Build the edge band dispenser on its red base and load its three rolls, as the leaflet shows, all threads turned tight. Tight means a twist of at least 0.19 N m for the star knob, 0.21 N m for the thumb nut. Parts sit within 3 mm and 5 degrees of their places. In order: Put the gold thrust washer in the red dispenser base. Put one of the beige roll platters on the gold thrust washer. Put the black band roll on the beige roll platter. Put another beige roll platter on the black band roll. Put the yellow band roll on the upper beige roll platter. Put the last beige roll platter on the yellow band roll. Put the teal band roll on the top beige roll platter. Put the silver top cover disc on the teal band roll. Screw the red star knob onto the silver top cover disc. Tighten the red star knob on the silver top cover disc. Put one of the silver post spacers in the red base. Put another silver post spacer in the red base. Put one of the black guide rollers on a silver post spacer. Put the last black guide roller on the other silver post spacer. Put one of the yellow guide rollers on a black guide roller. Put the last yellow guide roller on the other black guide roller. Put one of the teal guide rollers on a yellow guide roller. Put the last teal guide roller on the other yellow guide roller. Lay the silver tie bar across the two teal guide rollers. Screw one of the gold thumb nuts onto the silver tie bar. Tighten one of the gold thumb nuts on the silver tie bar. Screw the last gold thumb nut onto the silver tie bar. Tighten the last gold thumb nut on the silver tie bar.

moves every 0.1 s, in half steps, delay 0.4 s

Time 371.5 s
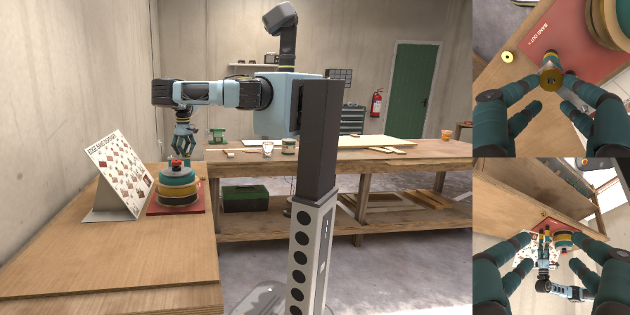C515 R530540651454574451573500431046t519469631i519531631m481530631r481469631e620507637 L439581571500600499439499421023t519519632i519480631m481483631r481517631e439512496

L522498505500628500500t499469483i500544469m500528479r500472479e501492510
L524498500500632500500
L524498496500632500500
L522498493502632500500
L521496487502632500500
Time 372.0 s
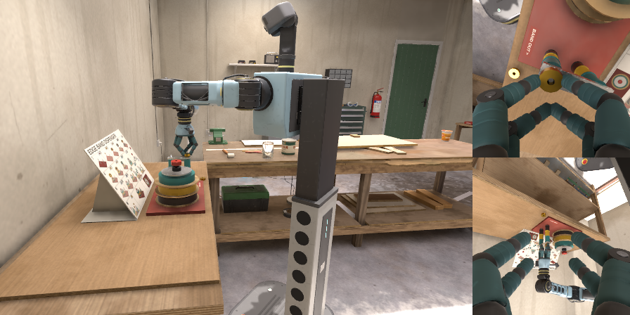C515 R530540651454574451573500431046t519469631i519531631m481530631r481469631e620507637 L441582573500600500405500468020t519518630i519482630m481495625r481505625e439511498

L519496485500632500500
L515498481500632500500
L513498477500632500500e497496486
L508498475500632500500e501494482
L504498476500634500500e499494480
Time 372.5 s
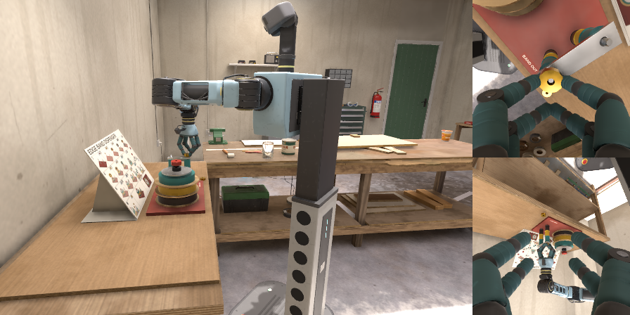C515 R530540651454574451573500431046t519469631i519531631m481530631r481469631e620507637 L445582572500600500423500564020t518518630i519482630m481495625r481504625e439511496

L498498476500634500500e499498478
L494498476502632500500e499498482
L491498479502632500500e501496482
L487498481500632500500
L483498485500634500500
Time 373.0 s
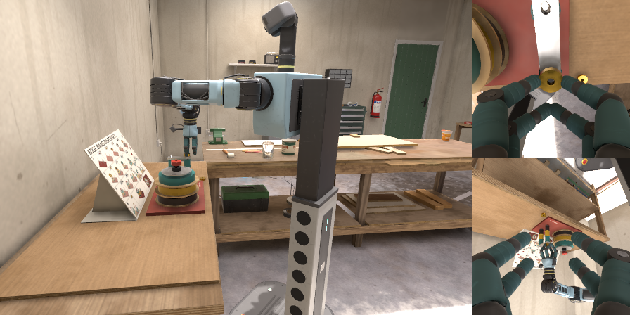C515 R530540651454574451573500431046t519469631i519531631m481530631r481469631e620507637 L447582568500600500515500599020t518517630i519482630m481495625r481504625e439511492

L481498487500634500500
L479498491500634500500
L480498495500630500500
L480498501500620500500
L484498503500606498500i499544468
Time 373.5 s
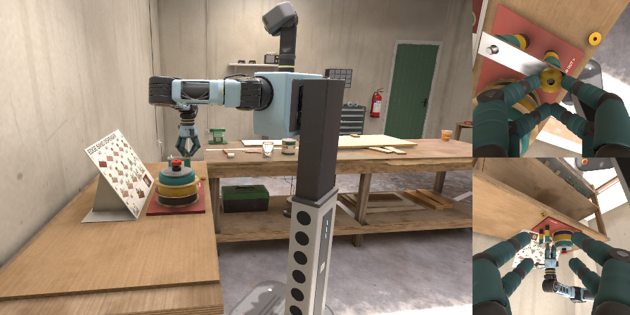C515 R530540651454574451573500431046t519469631i519531631m481530631r481469631e620507637 L444582564500600500592500539020t518517630i519481630m481495625r481504625e438510489

L490498503502570498500e498496506
L496498500502536500500
hold
hold
hold
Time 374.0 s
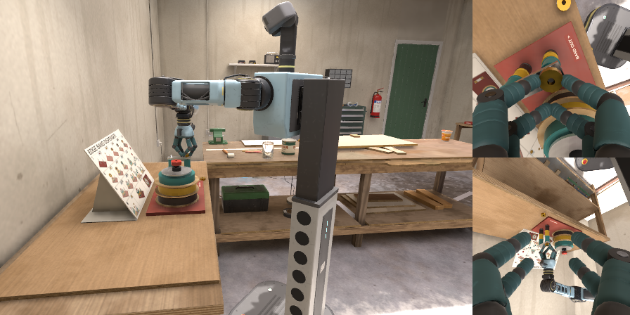C515 R530540651454574451573500431046t519469631i519531631m481530631r481469631e620507638 L440582564500600499588499453020t520518630i519481630m481495625r481504625e438511489

Lt499476489i499536479m500523485r500478485
Lt500491497i500514495m500508496r500492496
Lt500501500i500499500m500499500r500501500
Lt499503500i500497500m500497500r500503500
Lt499505500i500495500m500496500r500504500
Lt499510500i500490500m500485503r500516503
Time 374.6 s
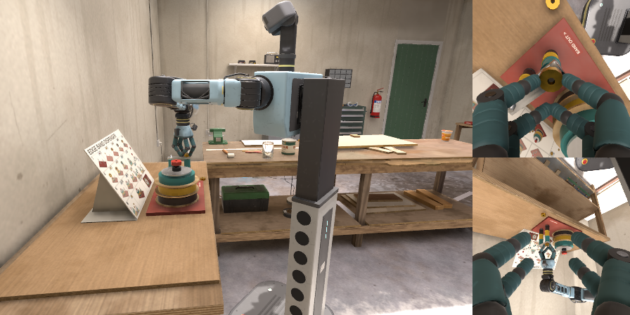C515 R530540651454574451573500431046t519469631i519531631m481530631r481469631e620507637 L440582564500600500584500446021t521519630i519481631m481494626r481505626e438510489

Lt499509500m500483504r500518504
Lt499504501i500496500m500484504r500516504
Lm500490502r500510502
Lm500494501r500506501
hold
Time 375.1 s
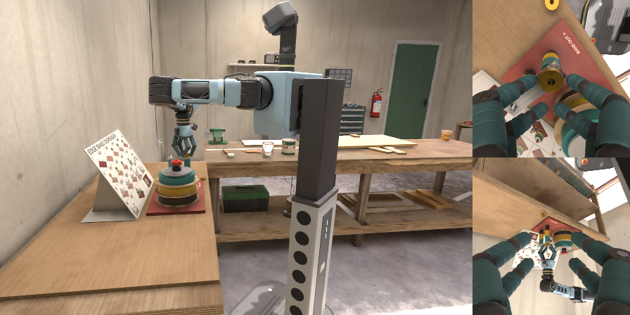C515 R530540651454574451573500431046t519469631i519531631m481530631r481469631e620507637 L440582564500600500583500445041t520529630i519472631m481482629r481518628e438510489

Lr500502501
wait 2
L500496498
L500482498
L500466498
L502460506500494500500
L507462516500484500500
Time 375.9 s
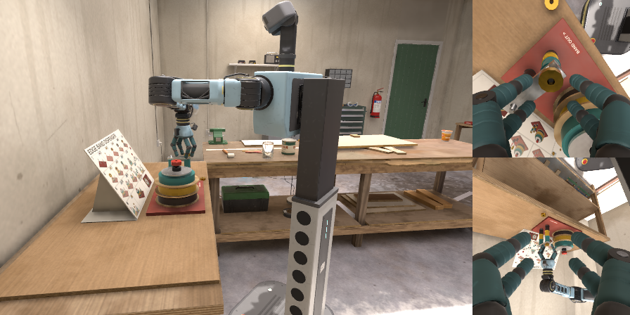C515 R530540651454574451573500431046t519469631i519531631m481530631r481469631e620507637 L440582564500600500583500444042t519529631i519471631m481472631r481529631e438510489

L514466533500460500500
L519470549500436500500
L526484558500416500500
L530498560500406500500
L534508556500402500500e512496563
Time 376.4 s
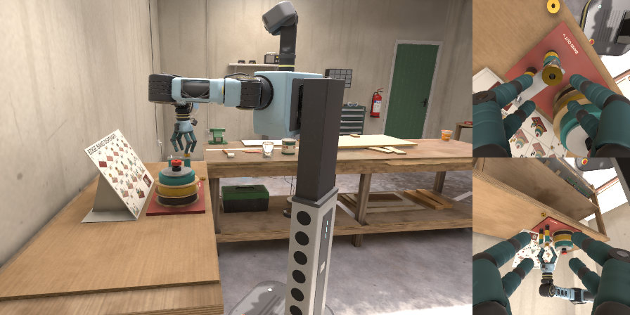C515 R530540651454574451573500431046t519469631i519531631m481530631r481469631e620507637 L440575566500600500586500450042t519529631i519471631m481472631r481529631e439508491

Re498506502 L535508552500400500500e514498559
L535500550502400500500e513496553
L535492546502400500500
L537492542502400502500
L535498540500400502500
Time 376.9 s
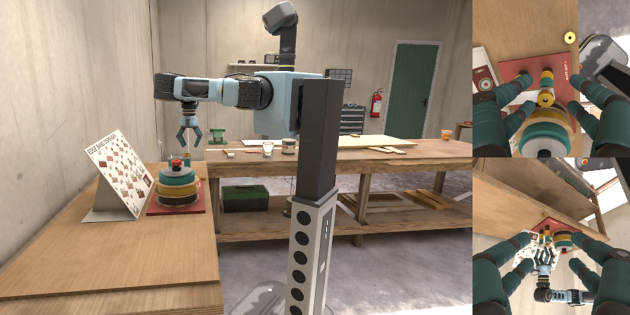C515 R530540651454574451573500431046t519469631i519531631m481530631r481469631e620508638 L447573579501600499599499513042t519529631i519471631m481472631r481529631e441507505

L532514536500400500500
L526530528500398500500
L519544521502398500500
L515550513502398502500
L510556507502400500500
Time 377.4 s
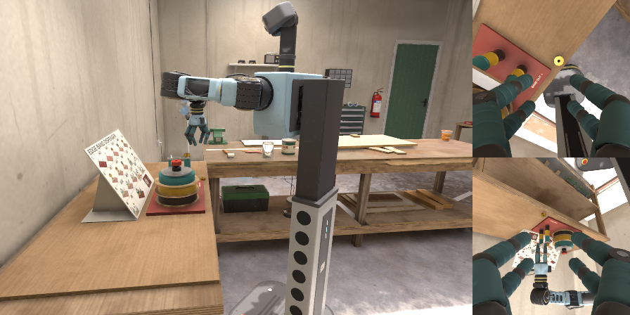C515 R530540651454574451573500431046t519469631i519531631m481530631r481469631e620507637 L454573590500600500562500579042t519529631i519471631m481472631r481529631e444506516

L508558505500400500500
L506560504500400500500
L504562504500398502500
L504566502500398502500e511528515
L504570500502400500500e511530515
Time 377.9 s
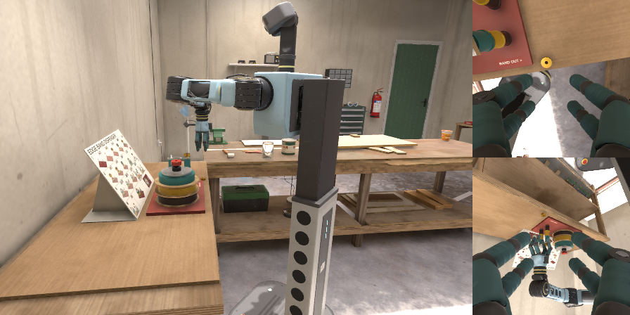C515 R530540651454574451573500431046t519469631i519531631m481530631r481469631e620507637 L458583594500600500489500599042t519529631i519471631m481472631r481529631e446512521

L502574498502402500500
L502574498502410500500
L502568498500428500500
L502558498500452500500
L502536496500474502500
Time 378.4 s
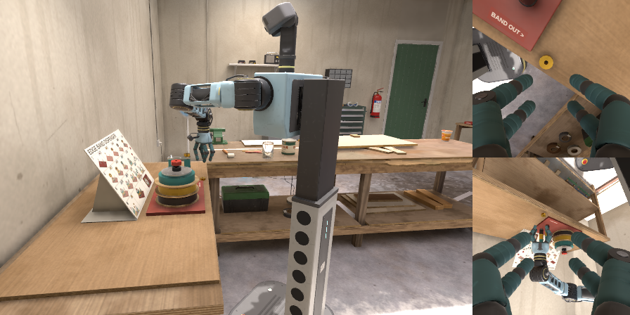C515 R530540651454574451573500431046t519469631i519531631m481530631r481469631e620507637 L459598596500600500422500563042t519529631i519471631m481472631r481529631e449519524

L500516496
hold
hold
hold
L500516498
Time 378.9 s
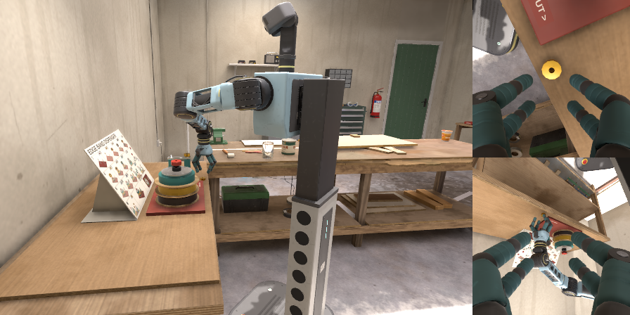C515 R530540651454574451573500431046t519469631i519531631m481530631r481469631e620507637 L459611596500600500403500524042t519529631i519471631m481472631r481529631e451525526

L500534498
L500542498
L500536496
L500520496
hold
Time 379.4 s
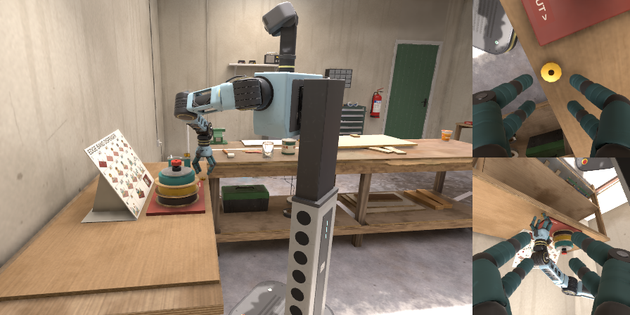C515 R530540651454574451573500431046t519469631i519531631m481530631r481469631e620507637 L459614596499600500403499524042t519529631i519471631m481472631r481529631e452526527

L502502498
hold
hold
L500498498t500493500i500506501m500505501r500494500
Lt500487500i500512501m500511501r500488500
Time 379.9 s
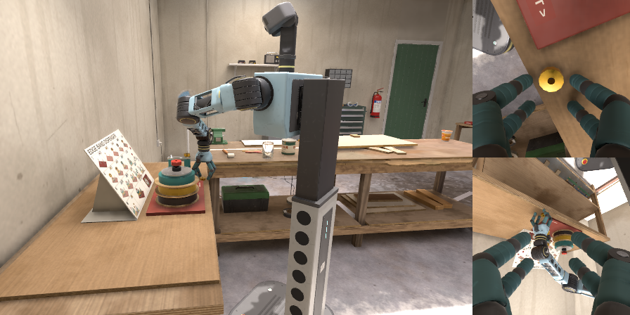C515 R530540651454574451573500431046t519469631i519531631m481530631r481469631e620507637 L459619596499600500403499524042t519529631i519471631m481472631r481529631e453529527

Lt500487500i500512500m500511500r500488500
Lt500497499i500504499m500504499r500496499
Lt500492497i500513495m500512496r500489496
Lt500485493i500525489m500521490r500479490
Lt500480491i500531485m500527486r500473486
Li500530485m500519489r500481489
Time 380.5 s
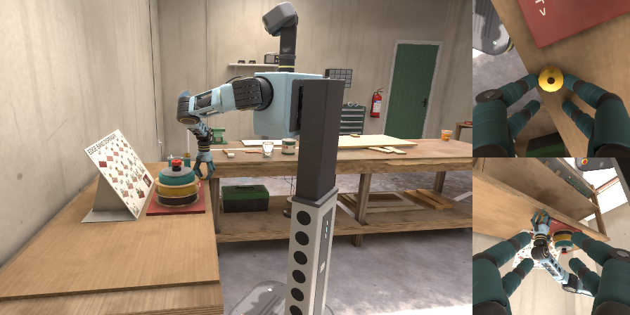C515 R530540651454574451573500431046t519469631i519531631m481530631r481469631e620507637 L459619596499600500403499524023t519519632i519479632m481481631r481519631e453529527

Lt500479491i500533484m500516492r500484492
hold
hold
hold
L500494496
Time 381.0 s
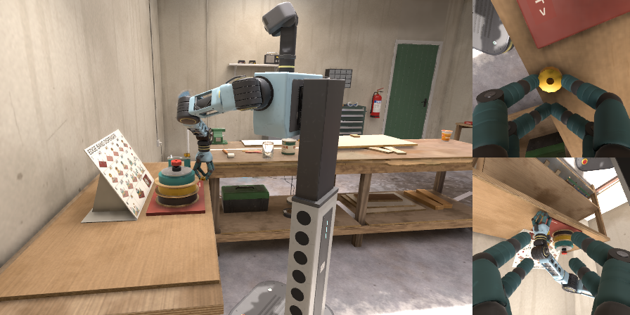C515 R530540651454574451573500431046t519469631i519531631m481530631r481469631e620507637 L459619596499600500403499524020t519517630i519480631m481495626r481505626e453529527

L500478496
L500454496500498500500
L498422496500480498500
L490396493500458498500
L479378485500436500500
L464372476500420500500
L448376469500410500500
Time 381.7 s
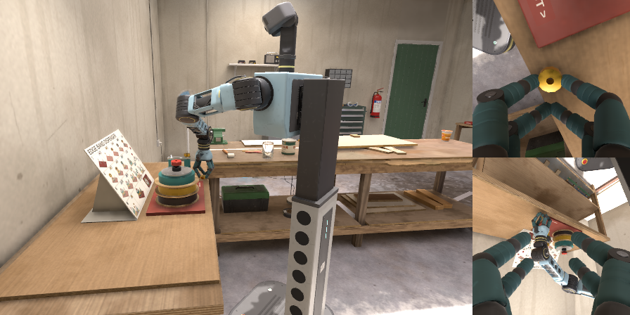C515 R530540651454574451573500431046t519469631i519531631m481530631r481469631e620507637 L459614596499600500403499523020t519517630i519480631m481495626r481505626e451525526

L436388464500404498500
L427400457500402498500e479450453
Re498502502 L419412451498402498500e485450451
L410424446498402500500e487458447
L406436440498404500500
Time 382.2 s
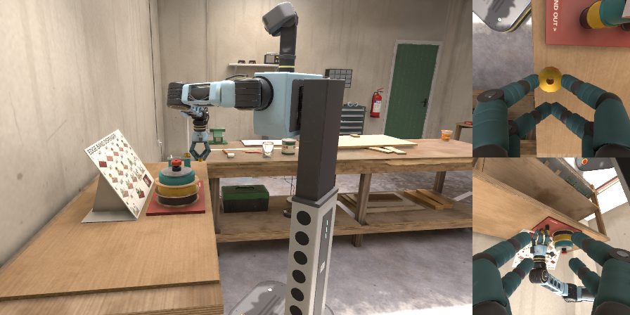C515 R530540651454574451573500431046t519469631i519531631m481530631r481469631e620507637 L452588592499600500405499470020t519517630i519480631m481495626r481505626e444512517

L408456436500414500500
L411480432500424500500
L417508429500434500500
L427526431498444500500
L448534445498464500500
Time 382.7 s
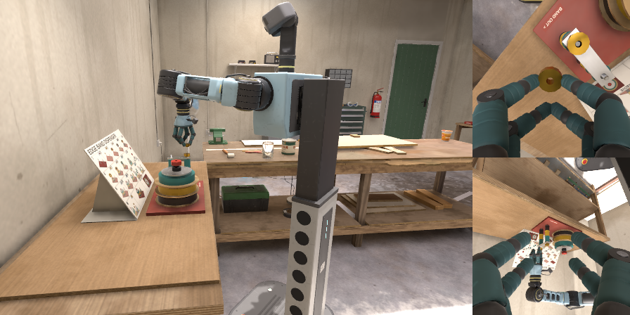C515 R530540651454574451573500431046t519469631i519531631m481530631r481469631e620507637 L432571581500600500451500413020t519517630i519480631m481495626r481505626e441503504

L468530464
L485518481500494502500
L495508492
hold
hold
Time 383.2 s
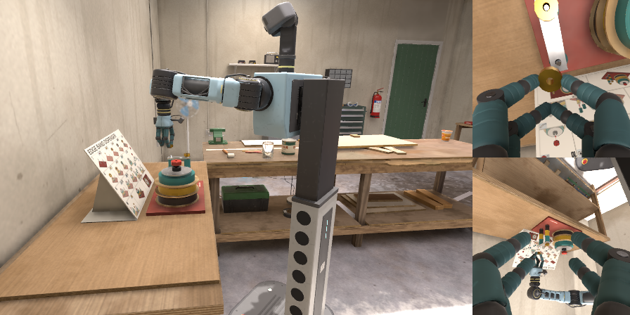C515 R530540651454574451573500431046t519469631i519531631m481530631r481469631e620507637 L416574568501600499492499400020t519517630i519480631m481495626r481505626e439506495

hold
L512502495i500533482m500516490r500484490
L524508494502500500500
L528514494
L526516494504500498500
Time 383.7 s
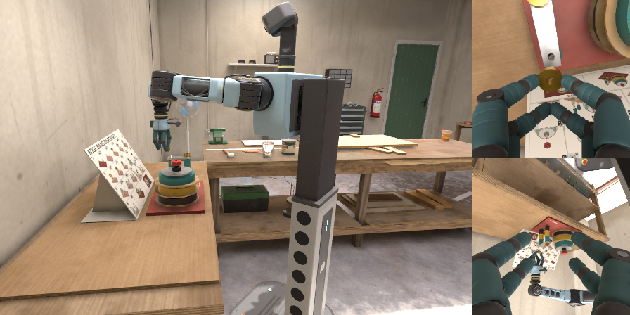C515 R530540651454574451573500431046t519469631i519531631m481530631r481469631e620507637 L415575567500600499493499400020t519517630i519480631m481495626r481505626e439506495

hold
hold
hold
L502500498
hold
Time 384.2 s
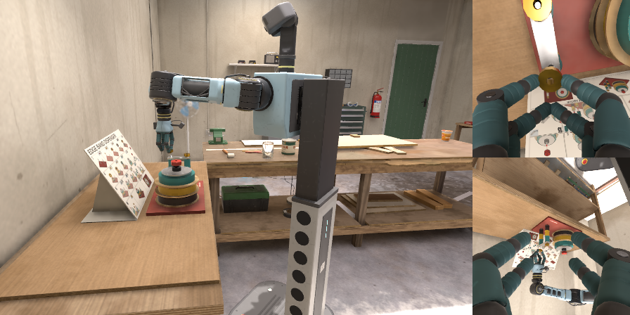C515 R530540651454574451573500431046t519469631i519531631m481530631r481469631e620507637 L419578566500600501493501400020t519517630i519481631m481495626r481505626e439507493

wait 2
L500504496
L500508496
L500512496
L502512498
L502510498
hold
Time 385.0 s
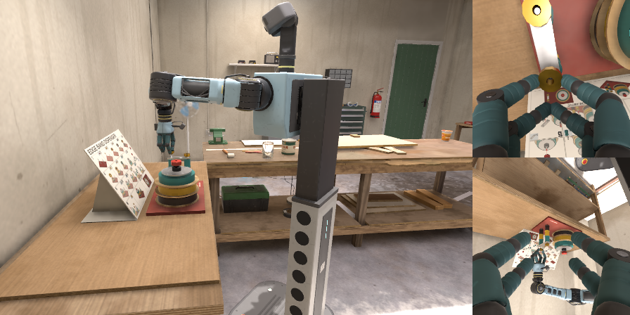C515 R530540651454574451573500431046t519469631i519531631m481530631r481469631e620507637 L420579566501600501493501400020t519517630i519481631m481495626r481505626e439507493

hold
hold
L502500502498528502500
L505500508496560502500
L507500514496596502500
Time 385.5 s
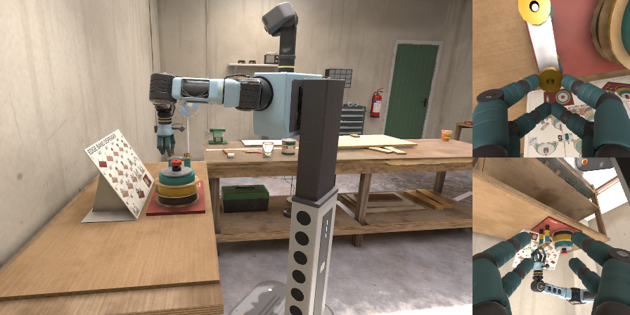C515 R530540651454574451573500431046t519469631i519531631m481530631r481469631e620507637 L420581566501600501493501400020t519517630i519481631m481495626r481505626e439508493

L511500515498620500500
L515500515500636500500
L519500513500642500500e501502516
L523500509500644500500e502498506
L524500502500644500500e500500504
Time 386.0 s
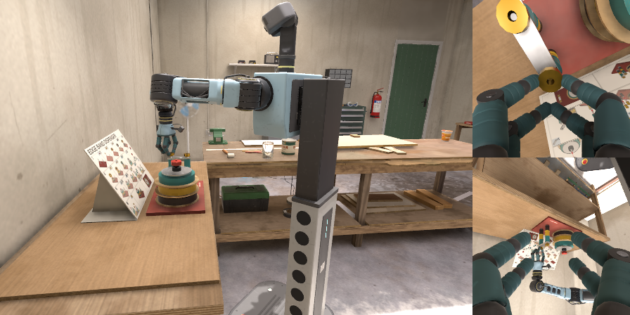C515 R530540651454574451573500431046t519469631i519531631m481530631r481469631e620507637 L420581568500600499447499415020t519517630i519481631m481495626r481505626e439509496

L524500498500644500500e500502500
L524500492500642500500e499500492
L523500486502642500500e499498486
L519500483502642498500
L517500479500644498500
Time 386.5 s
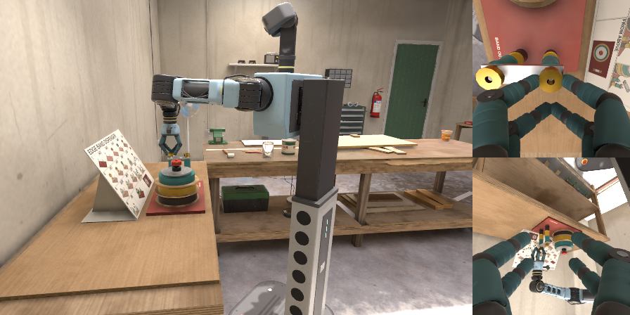C515 R530540651454574451573500431046t519469631i519531631m481530631r481469631e620507637 L425581571499600500400499509020t519517630i519481631m481495626r481505626e439509497

L513500477500644500500
L506500476500642500500
L502500474500642500500
L496500474500642500500
L492500474500644500500e499500484
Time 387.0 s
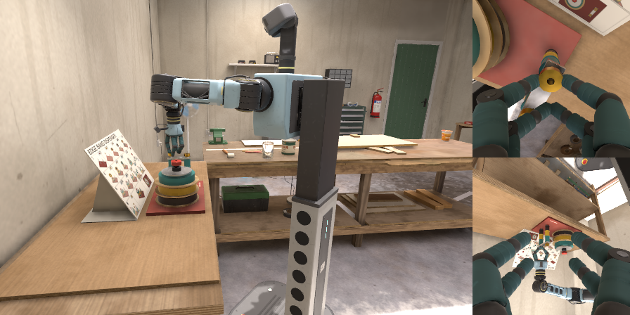C515 R530540651454574451573500431046t519469631i519531631m481530631r481469631e620508638 L429581568500600500463500593020t519517630i519481631m481495626r481505626e439509493

L486500477500644498500e501496484
L483500481500642498500e499500490
L481500485502642500500e500504494
L479500489502642500500e500502498
L478500495502644500500e500500502
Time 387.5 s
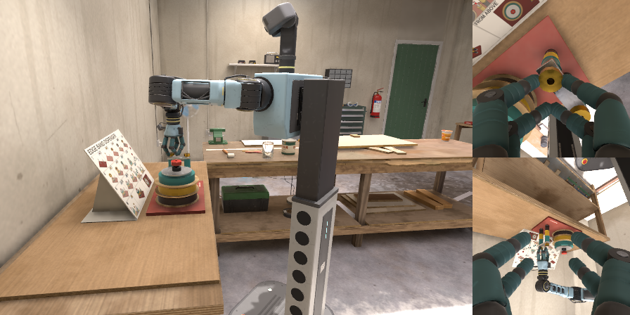C515 R530540651454574451573500431046t519469631i519531631m481530631r481469631e620507638 L428581563500600500566500576020t519517630i519481631m481495626r481505626e438509488

L478500499500644500500
L478500505500644500500
L481500509500640500500
L485500513500628500500
L491500513500608500500
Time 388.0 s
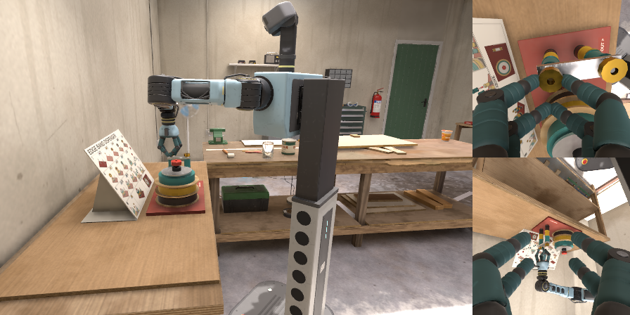C515 R530540650454574451573500431046t519469631i519531631m481530631r481469631e620507638 L424581561501600500597499476020t519517630i519481631m481495626r481505626e438510487

L495500508500570502500
hold
L502498500500510500500
L502500498
hold
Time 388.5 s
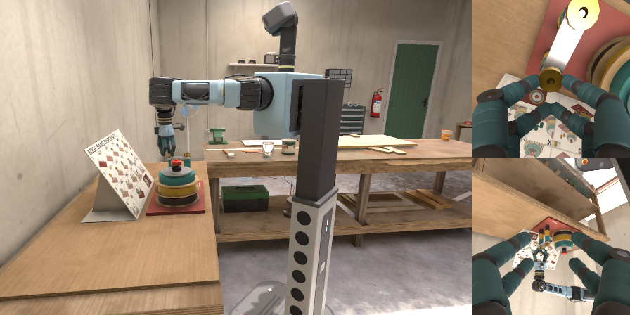C515 R530540651454574451573500431046t519469631i519531631m481530631r481469631e620507637 L420581564500600499543499409020t519517630i519481631m481495626r481505626e438511491

hold
L502498498500498500500t499484494i501525488m500512493r500488493
L502496498500496500500t500495498i500509497m500504498r500496498
L502496498500494500500t500501500i500499500m500499500r500501500
L502496498500488502500t500503500i500497500m500497500r500503500
L504496494500466502500t500504500i500495500m500495500r500505500
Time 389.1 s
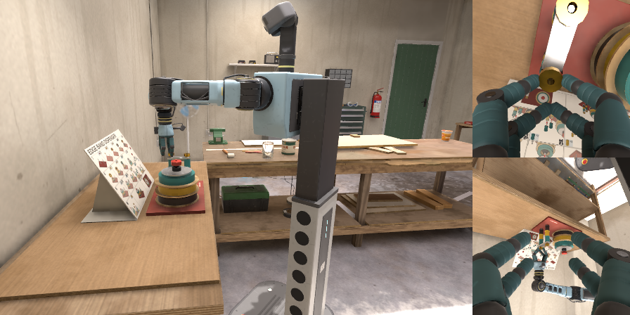C515 R530540651454574451573500431046t519469631i519531631m481530631r481469631e620507637 L420581564501600499538499408020t519517630i519481631m481495626r481505626e438511491

L507498490500440500500t500510500i500490500m500485503r500515503
L511498487500410500500t500510500i500494500m500483504r500517504e501494492
L515500485500386500500t500505500m500485503r500515503e501492488
L517500487500374500500t499500500m500491502r500509502e501492486
L521500489502368500500t500498500m500495501r500505501e499496492
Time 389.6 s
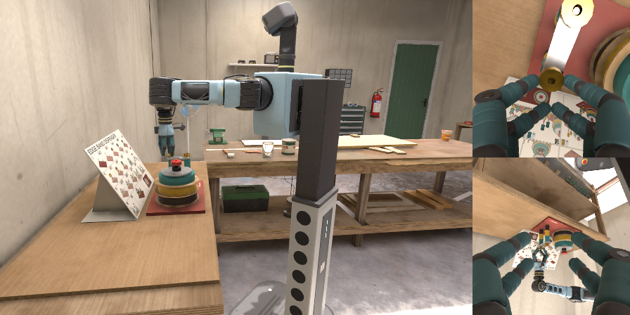C515 R530540651454574451573500431046t519469631i519531631m481530631r481469631e620507637 L420581563500600499551500414029t519522631i519477631m481490627r481510627e438511490

L522498495500368500500
L522498497500366500500r500502500
L522500503500366500500m500499500
L518500507500366500500
L517500511500368500500
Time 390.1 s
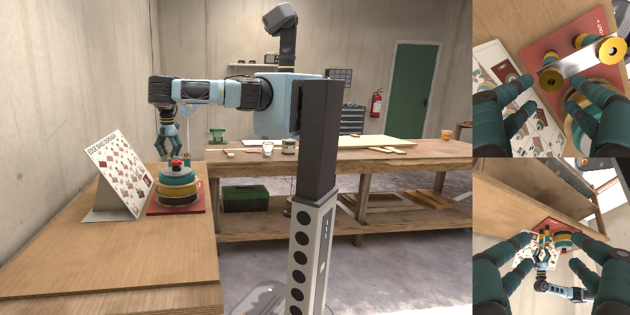C515 R530540651454574451573500431046t519469631i519531631m481530631r481469631e620507637 L424581561500600500599500485040t518528631i519472631m481473631r481526631e438509487

L515498513500368500500e501494512
L511498515500368500500
L509498517500368500500
L503500518500366500500
L499500518500366500500
